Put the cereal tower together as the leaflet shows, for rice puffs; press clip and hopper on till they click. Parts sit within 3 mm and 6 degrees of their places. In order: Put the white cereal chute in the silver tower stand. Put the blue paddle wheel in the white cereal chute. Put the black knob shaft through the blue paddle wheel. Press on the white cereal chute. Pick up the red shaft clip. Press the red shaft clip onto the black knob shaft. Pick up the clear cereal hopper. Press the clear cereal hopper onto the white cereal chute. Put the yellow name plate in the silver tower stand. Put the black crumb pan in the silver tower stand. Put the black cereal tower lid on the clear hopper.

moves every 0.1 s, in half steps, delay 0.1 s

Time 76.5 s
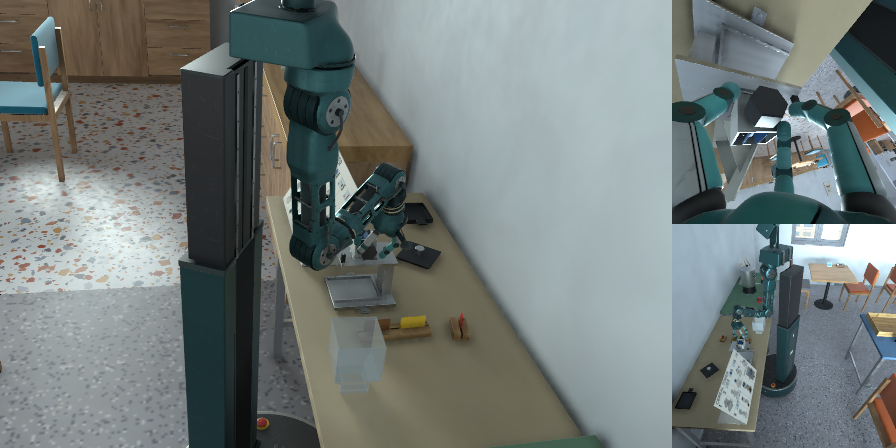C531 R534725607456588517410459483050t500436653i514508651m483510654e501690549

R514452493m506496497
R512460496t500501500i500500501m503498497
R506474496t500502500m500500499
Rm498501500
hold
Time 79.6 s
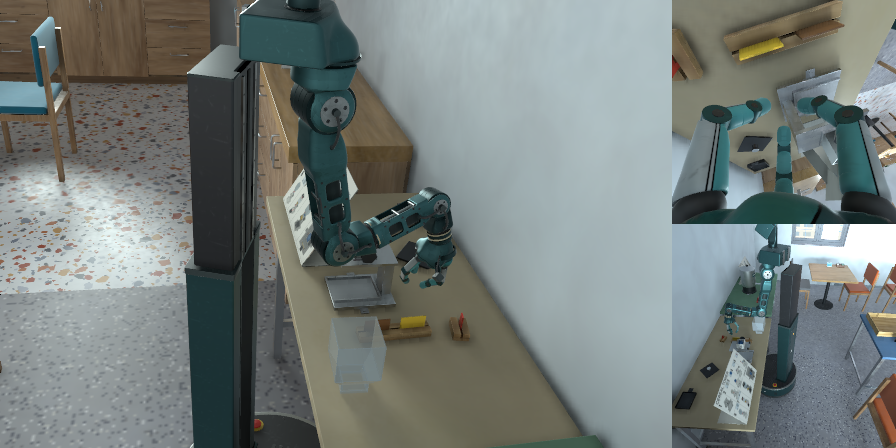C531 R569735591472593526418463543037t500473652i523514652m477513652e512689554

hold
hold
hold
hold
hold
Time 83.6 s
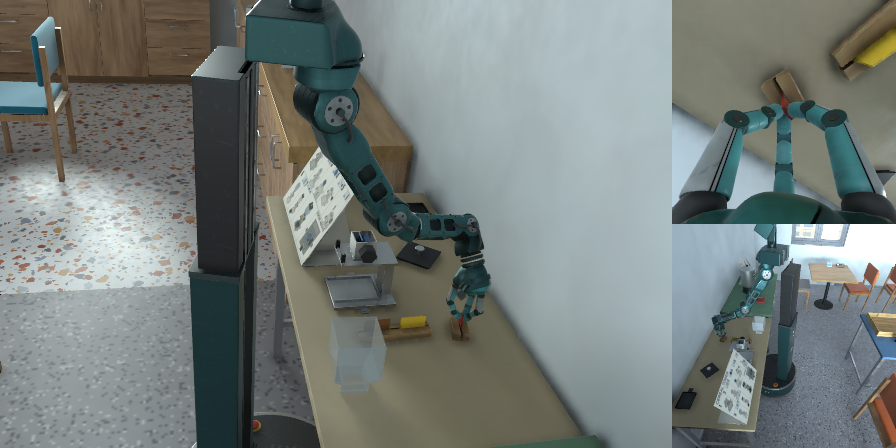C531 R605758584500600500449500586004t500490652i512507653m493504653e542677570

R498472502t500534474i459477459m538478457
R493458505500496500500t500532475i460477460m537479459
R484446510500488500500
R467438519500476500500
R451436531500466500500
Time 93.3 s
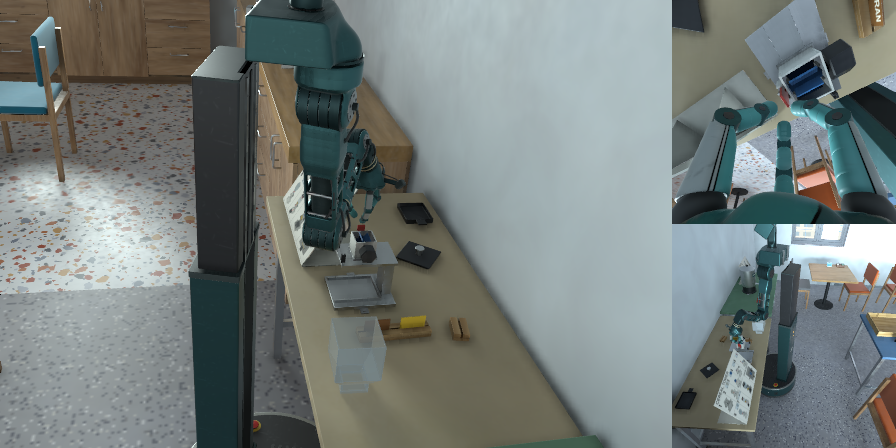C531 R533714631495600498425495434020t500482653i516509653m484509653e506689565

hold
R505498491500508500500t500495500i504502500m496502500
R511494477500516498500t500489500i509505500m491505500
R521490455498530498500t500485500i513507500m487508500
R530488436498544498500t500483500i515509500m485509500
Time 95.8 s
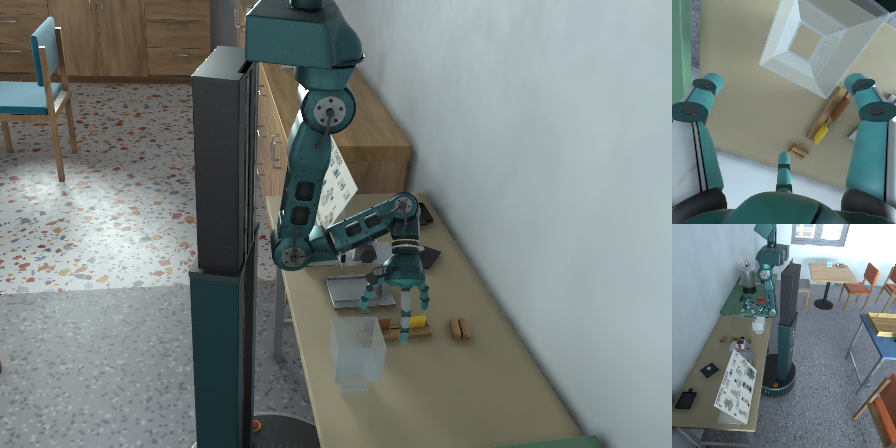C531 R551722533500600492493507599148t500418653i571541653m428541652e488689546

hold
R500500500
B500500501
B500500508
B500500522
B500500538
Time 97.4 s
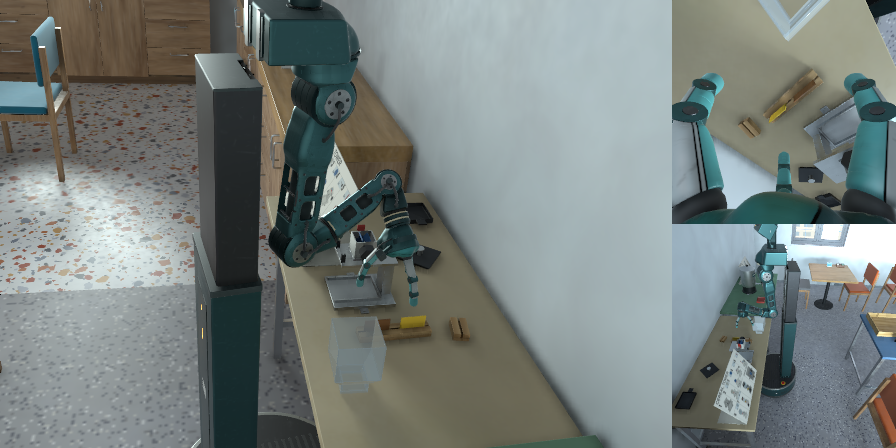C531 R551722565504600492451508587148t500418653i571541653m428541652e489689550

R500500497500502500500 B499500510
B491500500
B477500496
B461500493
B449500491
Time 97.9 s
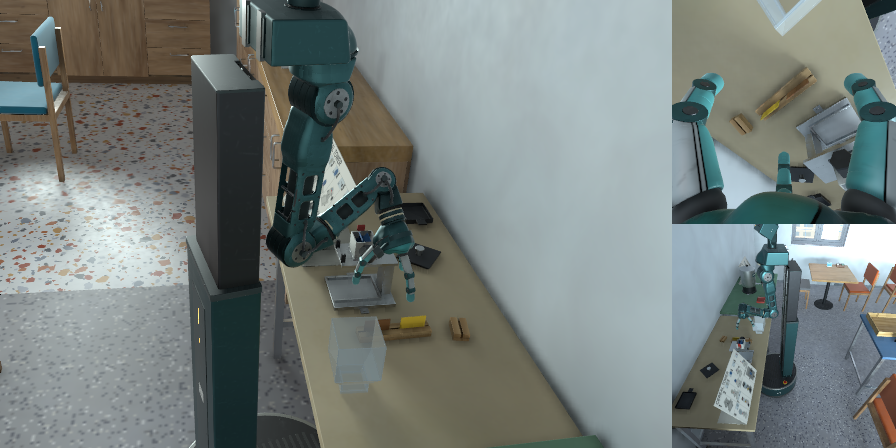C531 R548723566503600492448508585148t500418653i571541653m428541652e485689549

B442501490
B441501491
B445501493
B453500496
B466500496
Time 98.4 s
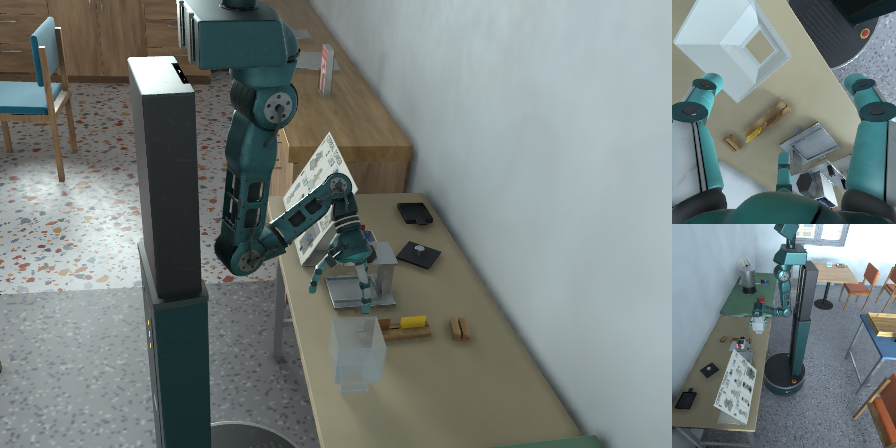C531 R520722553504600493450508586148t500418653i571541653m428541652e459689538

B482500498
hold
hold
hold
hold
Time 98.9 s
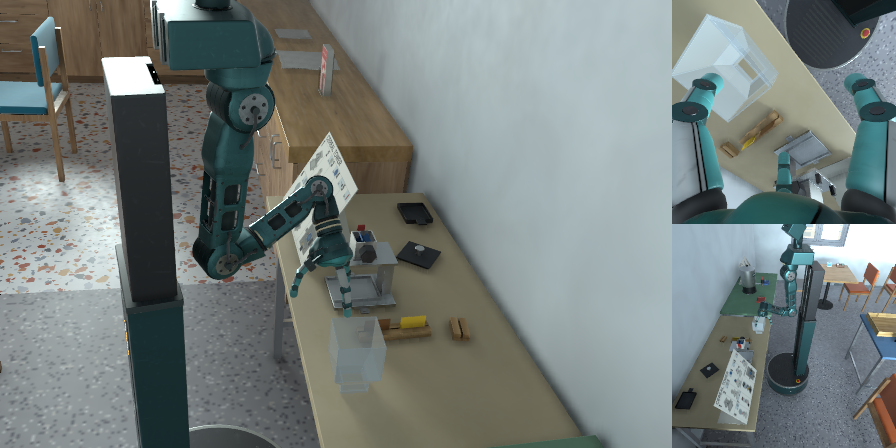C531 R512722549504600492451509587148t500418653i571541653m428541652e450689534

hold
hold
hold
hold
hold
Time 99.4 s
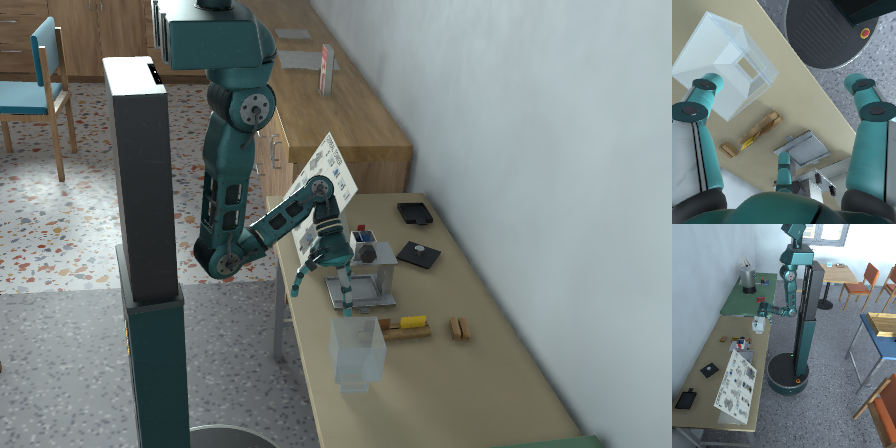C531 R512722549504600492450509586148t500418653i571541653m428541652e451689534

R507500493500504500500
R514498483500510500500
R526496469498518499500
R541496458498526499500
R554500447498532499500
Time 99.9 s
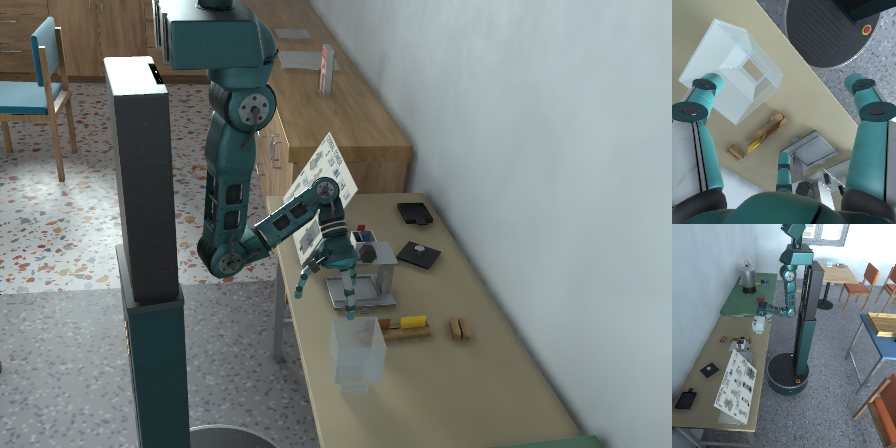C531 R514722547503600492455508589148t500418653i571541653m428541652e452690536

R557504442498534499500
R549512447497530498500
R538520459497524498500
R523522474498514499500
R512518489498506499500
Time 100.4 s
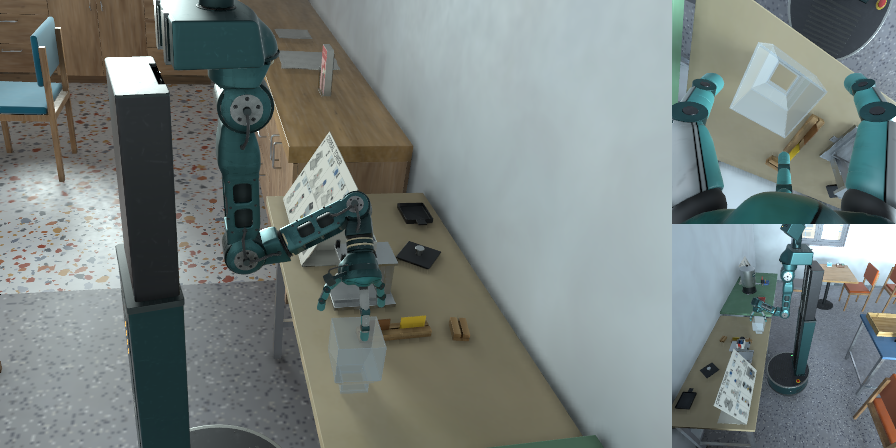C531 R528724533501600490482510598148t500418653i571541653m428541652e463690542

R505512496498502499500
hold
hold
hold
R500506500t500505500i496498500m505497500
R500512500
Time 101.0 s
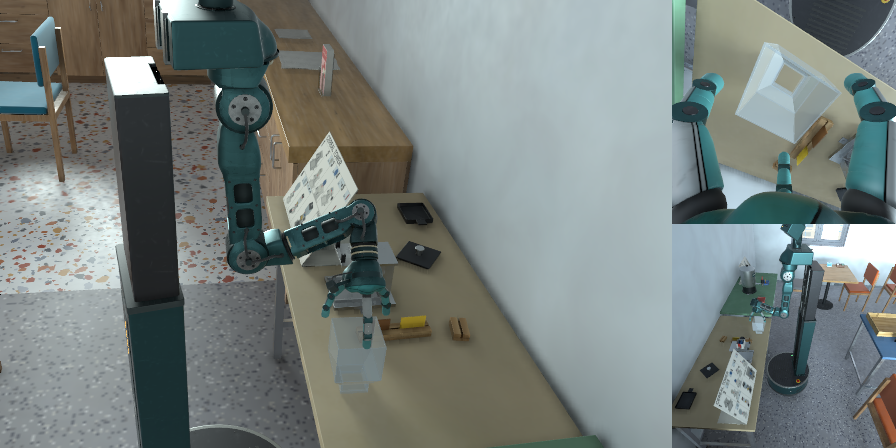C531 R530727531502599490485510598148t500418653i571541653m428541652e464690542

R500522500t500504500i497498500m504498500
R500528500500502500500t500503500i497498500m504498500
R498538499i497498500m504498500
R500544500t500502500i497498500m504498500
R500538500t500503500i497498500m504498500
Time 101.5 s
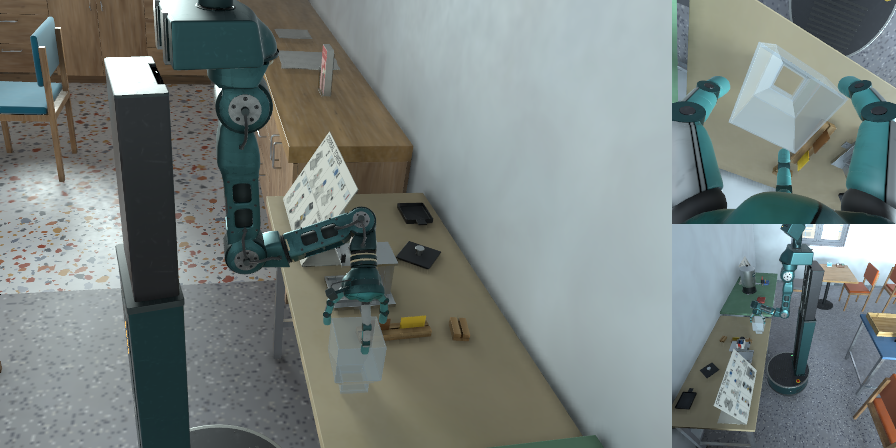C531 R530733531501599490486511598133t500425653i565537653m436537653e463690542

R500526500i497498500m504498500
R500512500t500503500i501501500m499500500
Rt500503500i501501500
Rt500503500
Rt500503500
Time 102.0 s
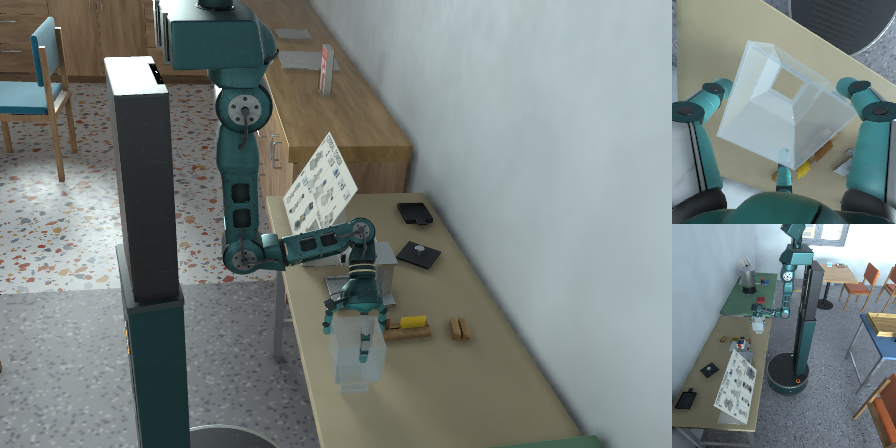C531 R530739531501599490486510598128t500429653i564537653m438536652e462690541

Rt500503500
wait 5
Rt500499500i496498501m504498501
Rt500512501i480489502m520488502
Rt500528499i461478499m539477498
R500498500t500541495i445468490m555468488
R500492500
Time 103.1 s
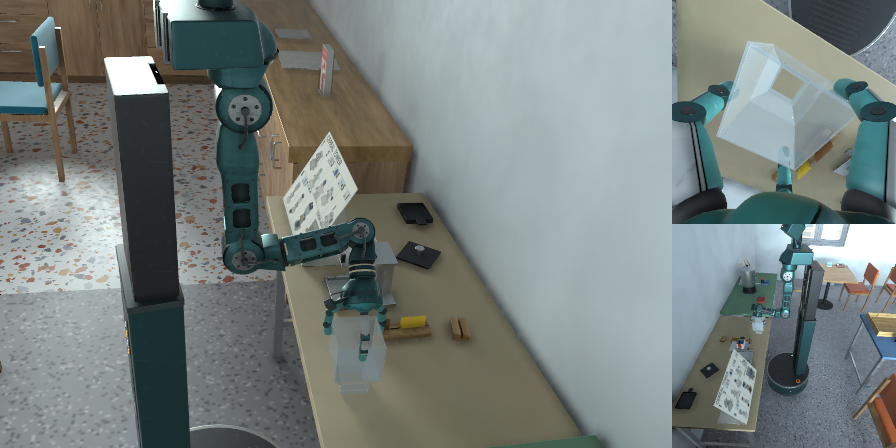C531 R530739531501599490486510598121t500435653i561535653m440535653e462690541

R499478504500498500500i446469489
R501460513500494500500i446469489
R501442530501484498500
R501432547501474498500
R500430566499464497500
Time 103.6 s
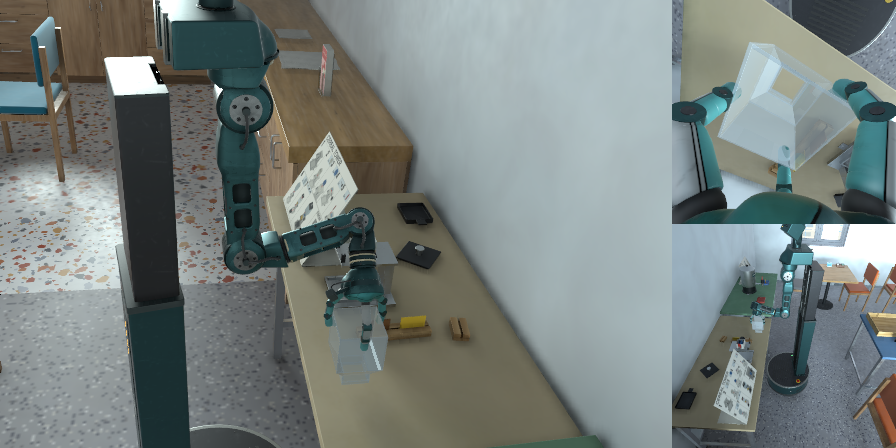C531 R530732534502599490481510598118t500437653i561535653m441534653e462690542

R501430579499456497500
R502430584501454496500
R503430587502452497500
R501432586502452497500
R503430587501450496500
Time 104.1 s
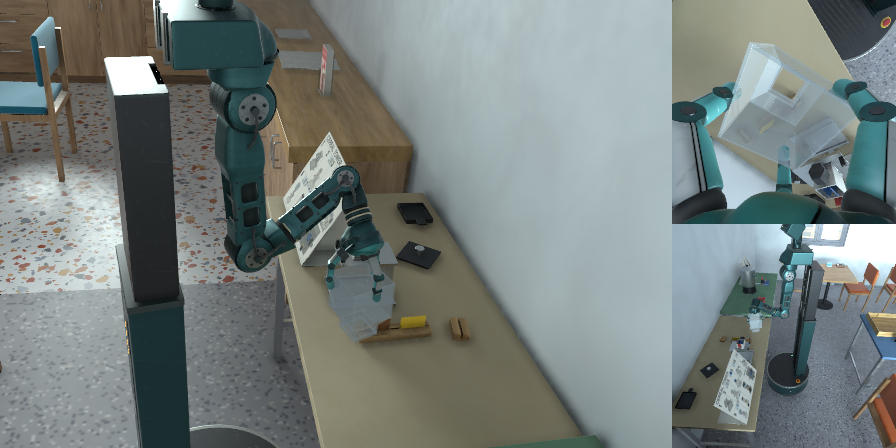C531 R530713554509599492446512583118t500437653i561535653m441534653e466690544

R503430587502450494500
R503430587502450494500i445470489m554470487
R501432586500452493500i445470489m555470487
R501432586500452493500i445470489m555470487
R502436589502450494500i445470489m555470487
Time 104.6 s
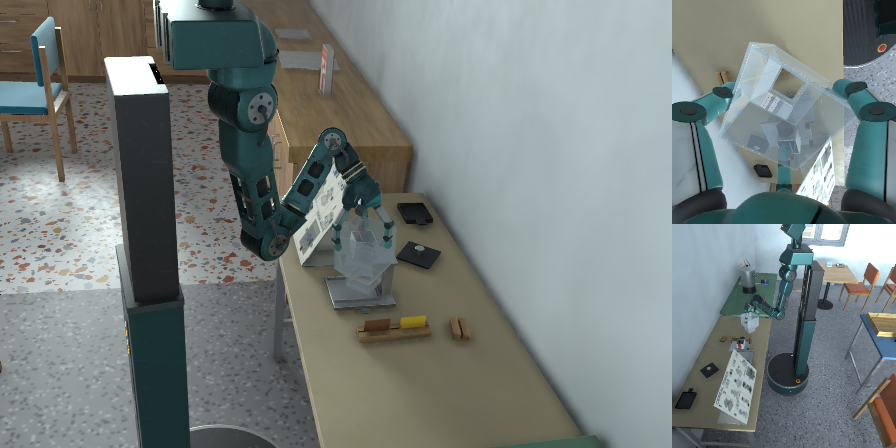C531 R531695577517599497416516552118t500437653i561535653m441534653e474688554

R502442592502450497500i445470489m555471487
R504458596500450500500i445470489m555471487
R504476600501448503500i445471489m555471487
R504496596502450501500i445471489m555471487
R504508586503454499500i445471489m555471487
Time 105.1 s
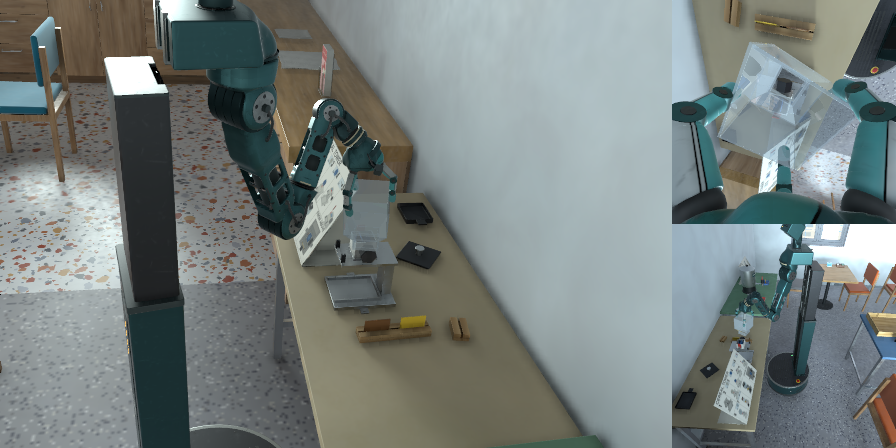C531 R531683601518598505402517509118t500437653i561535653m441534653e481683569

R502514564501464498500i445471489m555471487
R499512540501478498500i445471489m555471487
R499508519503488499500i445471489m555471487
R501504506i444471489m555471487
Ri444471489m555471487
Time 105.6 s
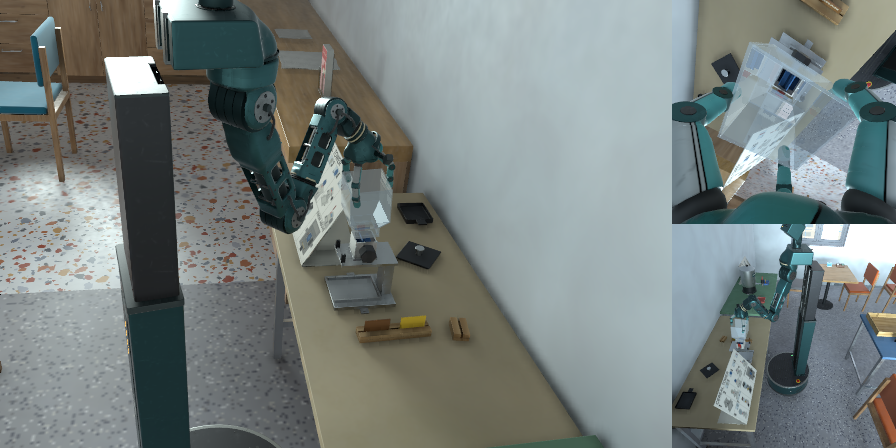C531 R532686617516598510403518481118t500437653i561535653m441534653e481682572

Ri444471489m555472487
Ri444471489m555472488
Ri444471489m555472488
Ri444472489m555472488
R499498497i444472489m555472488
Ri444472489m555472488
Ri444472489m555472488
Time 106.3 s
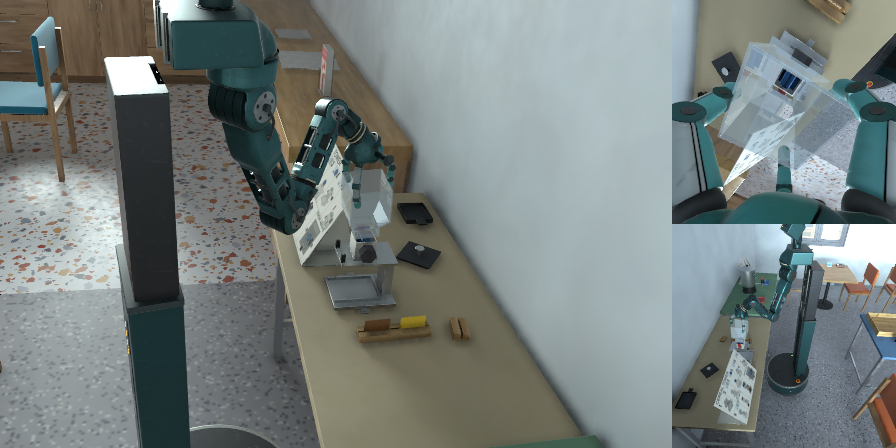C531 R532686617516598511403518481118t500437653i561535653m441534653e481682571

R500498500i444472489m555472488
Ri444472489m556472488
R500500500i444472489m556472488
R501510503499500502500i444472489m556472488
R501518503i444472489m556473488
R501518503i444472489m556473488
R502512501i444473489m556473488
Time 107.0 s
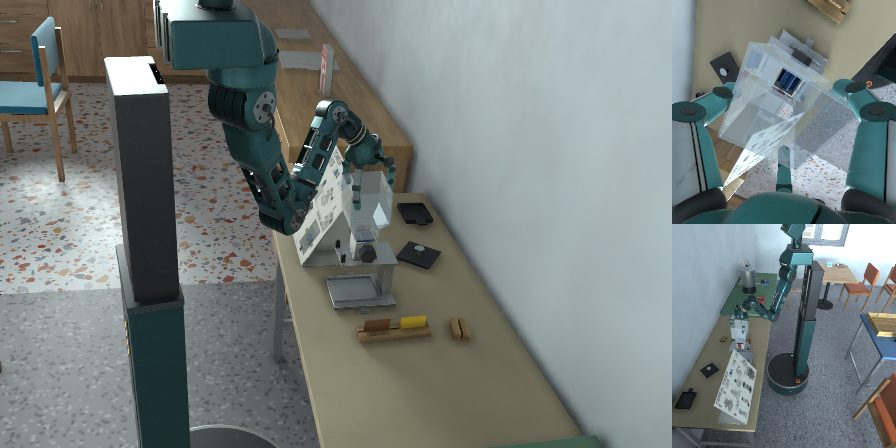C531 R532688617515598511403517481118t500437653i561535653m441534653e481683571

R500508500i444473489m556473488
R500506500i443473489m556473488
R502502504i443473489m556473488
R504500505i443473489m556473487
R504500508499500502500i443473489m556473487
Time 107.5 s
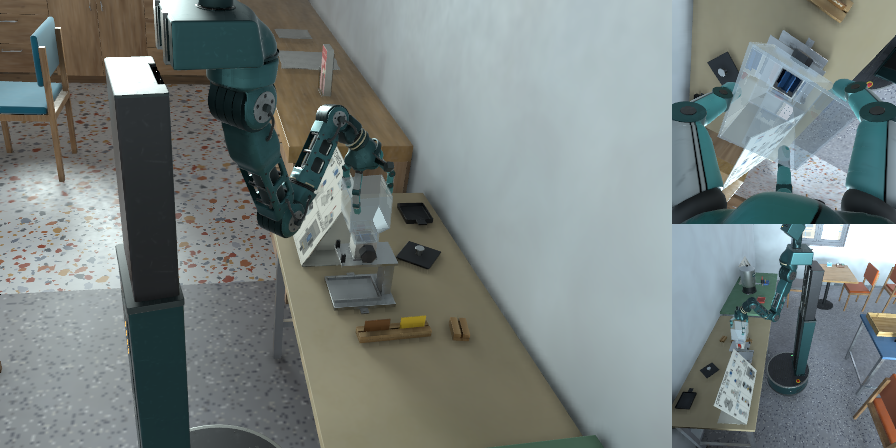C531 R532690617515598511403517481118t500437653i561535653m441534653e480683569

R506502509498500503500i443473489m556473487
R508504513495500504500i443473489m556473487
R510506514491500506500t500537495i443473489m556473487
R507506515491500506500i443473489m556473487
R505504511494500505500i443473489m556473487
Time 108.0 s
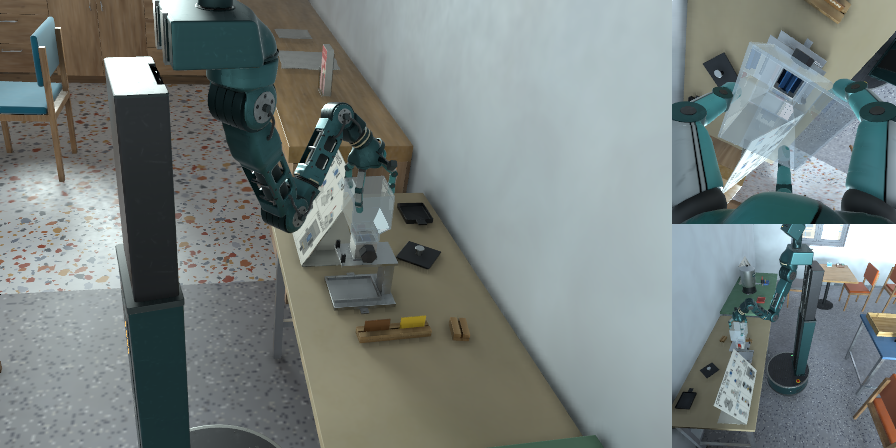C531 R534691620512599506403513481118t500437653i561535653m441534653e483681573

R502504504i443473489m556473487
R500502500i443473489m556473487
Ri443473489m556473487
R498502499i443473489m557473487
Ri443473489m557473487
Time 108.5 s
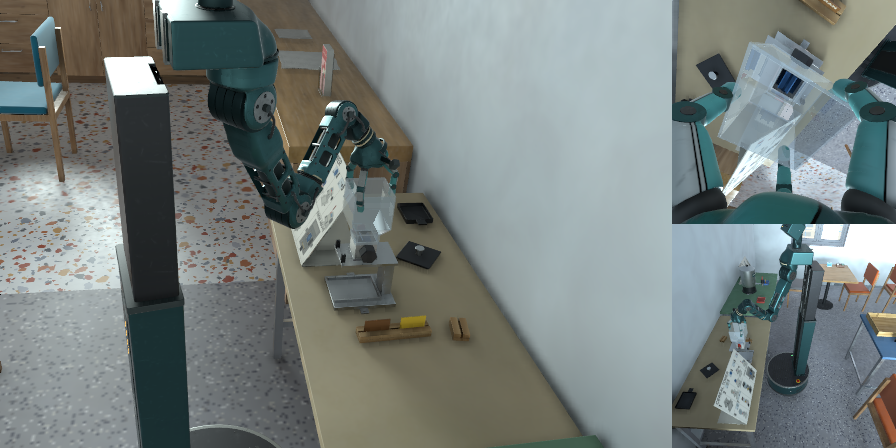C531 R535692621510600503402510480118t500437653i561535653m441534653e484680575

Ri443473489m557473487
R500504500i442473488m557474487
R500506500i442473488m557474487
R500510500i442473488m557474487
R500518500i442473488m557474487
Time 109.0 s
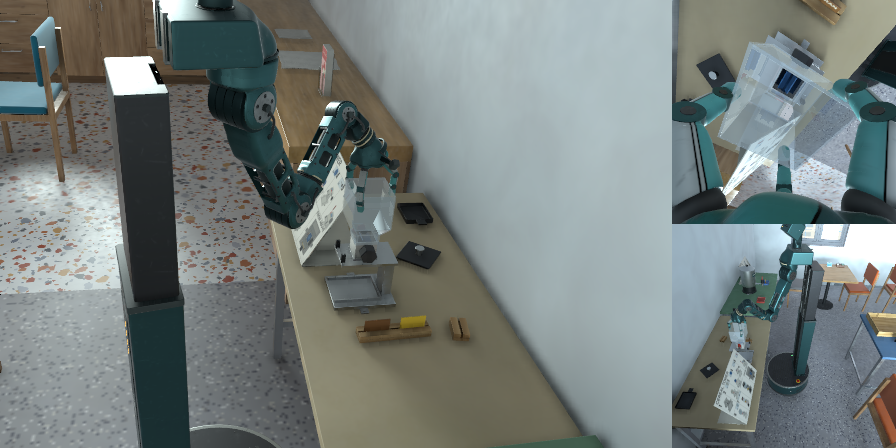C531 R535692621510599503402510480118t500437653i561535653m441534653e484680575

R500524500t500536495i442473488m557474487
R500528500i442473488m557474487
R499530502t500538495i447469490m553469488
hold
R499524502
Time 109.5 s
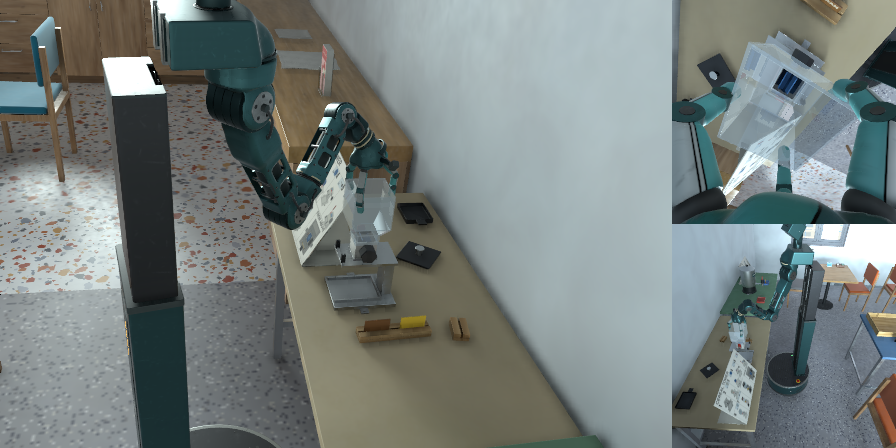C531 R535693620510599503403511480118t500437653i561535653m441534653e484680574

R499516502
R499506502
R499500502
R500496500
hold
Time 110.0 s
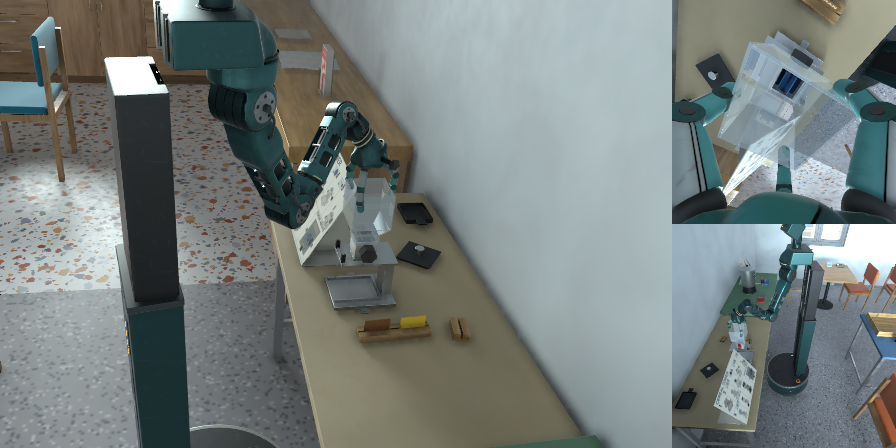C531 R535693621509600502402510480118t500437653i560535653m441534653e484680575

hold
R500494500
hold
R500492500
hold
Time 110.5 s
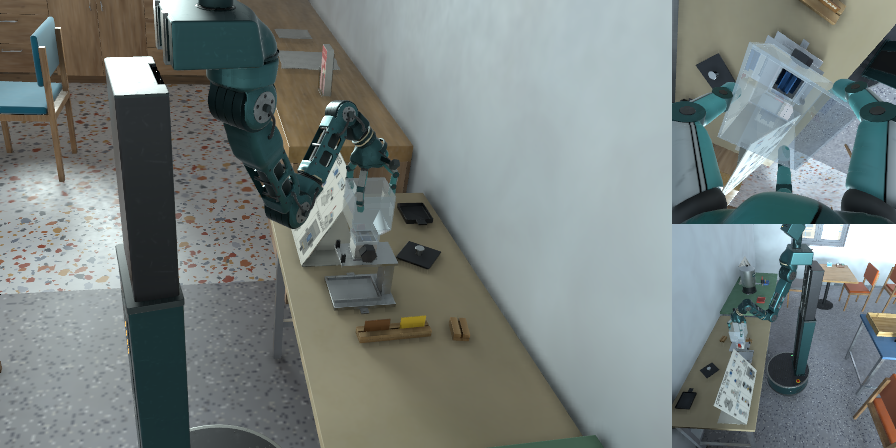C531 R535692620509600502402510480118t500437653i560535653m441534653e484680575

R499494502
hold
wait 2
R500500500
R500502500
R500504500
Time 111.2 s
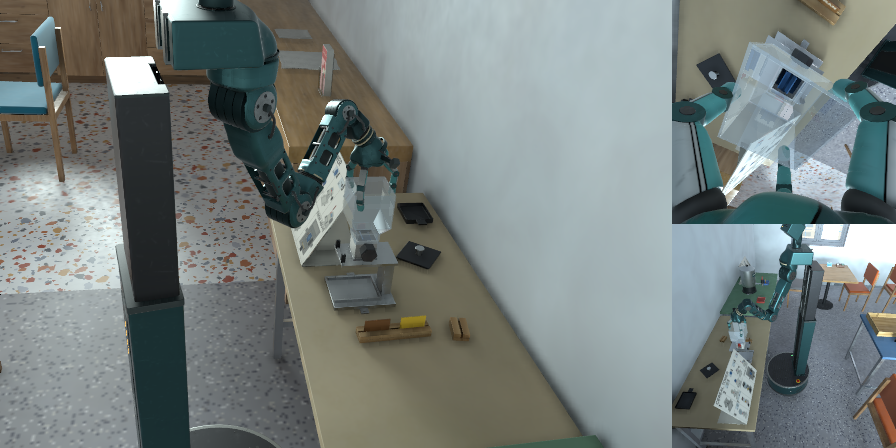C531 R535692621510600502402510480118t500437653i560535653m441534653e484680575

R500504500
hold
R498500499
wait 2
R499500502
hold
Rt500520499i472484500m528484499
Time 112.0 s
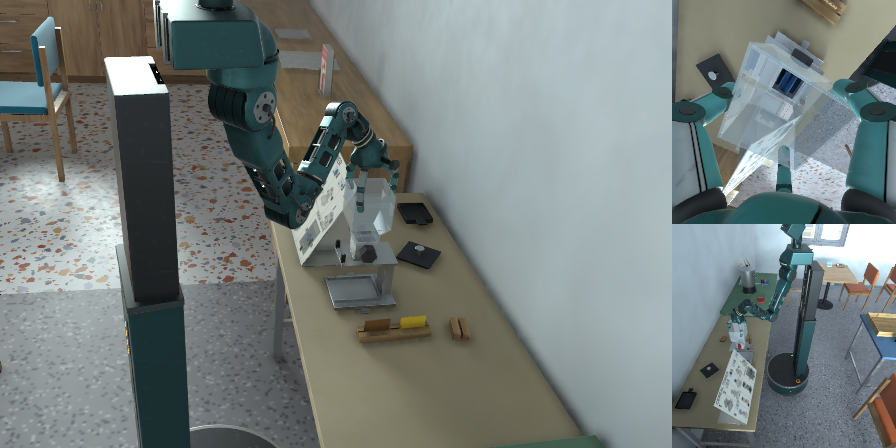C531 R535693621510600502402510480118t500437653i560535653m441534653e484680575

Rt500501500i500500501m500500501
R500494500t500499500i501500500m499500500
R500486500t500499500i501500500m499501500
R500472500500500500500t500498500i501500500m499500500
R500458500t500497500i501501500m498501500
R498458499t500487500i507504500m492504500
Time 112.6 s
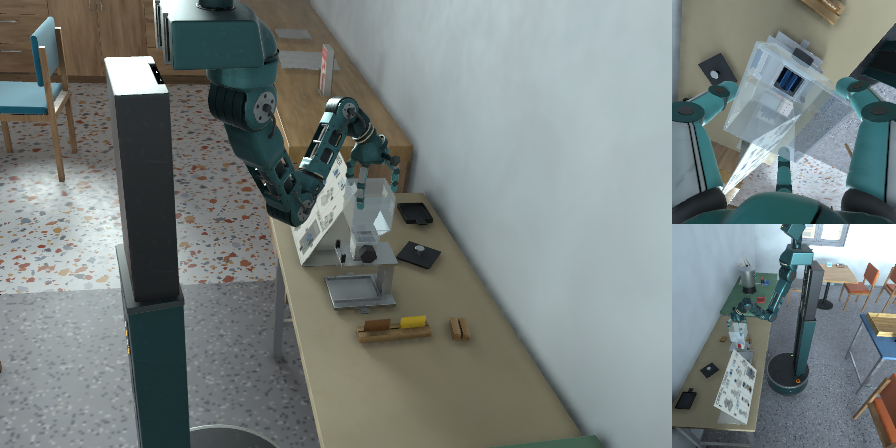C531 R535689621510600503402510480124t500434653i564537653m438536653e485679576

R498468499t500487500i509505500m492505500
R500482500m495503500
Ri501500500m500500499
Ri497498500
hold
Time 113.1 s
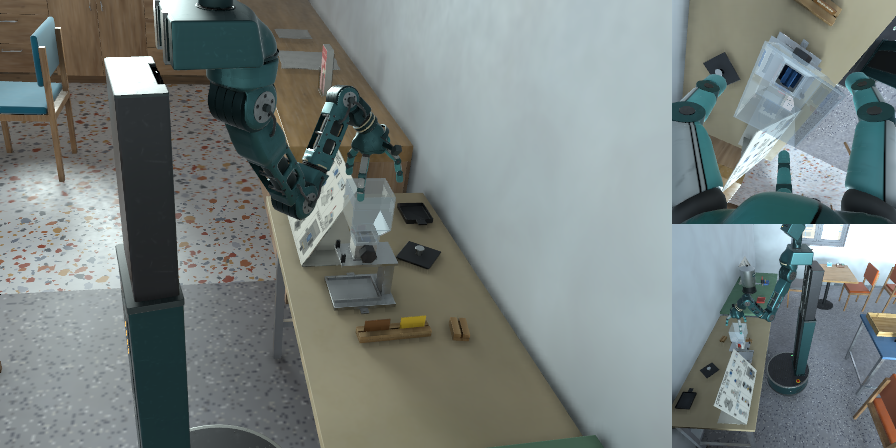C531 R535683621509600503402510480145t500420653i572541653m431540653e487677580

hold
R503492495502508501500t500506500i498499499m504497500
R508482488504518501500t500511500i493496499m509495500
R518472478509534497500t500510500i491495500m510494500
R526470469513548495500t500507500i490494500m510494500
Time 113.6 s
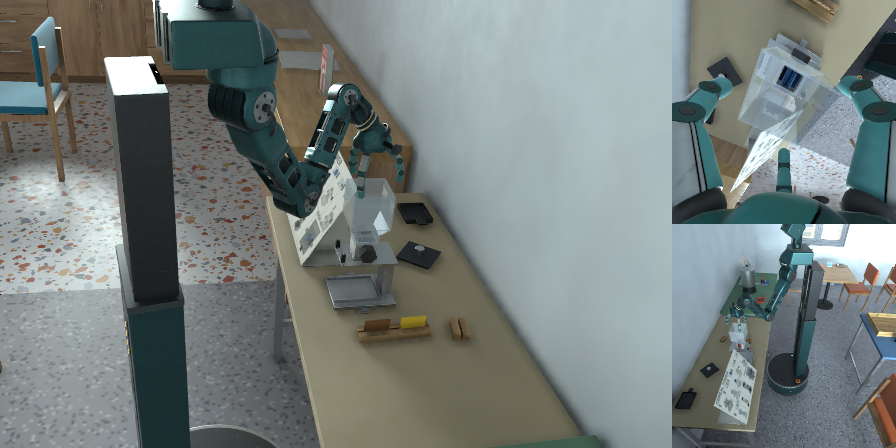C531 R536680619510599504401510489128t500429653i564537653m438536653e488676580

R532478461518560491500t500505500i490494500m510494500
R535492456522568489500t500504500i490494500m510494500
R536516452522572489500t500505500i490494500m510494500
R539538451524572490500t500507500i490494500m510494500
R540558450527572492500t500508500i490494500m510494500
